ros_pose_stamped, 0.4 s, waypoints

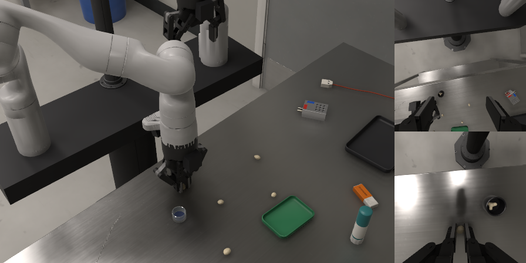R 537 -156 25, 0 0 -100, 0 100 0, 13. L 380 10 241, 0 0 -100, 12 99 0, 85. Camera 1144 -566 855, -59 44 -68, 62 79 -2
right_pose: {position: {x: 0.5373, y: -0.1564, z: 0.0253}, orientation: {x: -0.002, y: -1.000, z: -0.001, w: 0.002}}
right_gripper: {position: 0.0130}
left_pose: {position: {x: 0.3804, y: 0.0103, z: 0.2409}, orientation: {x: -0.060, y: -0.998, z: -0.001, w: 0.001}}
left_gripper: {position: 0.0851}

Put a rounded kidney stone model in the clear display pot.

right_pose: {position: {x: 0.5502, y: -0.1683, z: 0.0686}, orientation: {x: -0.002, y: -1.000, z: -0.001, w: 0.001}}
right_gripper: {position: 0.0080}
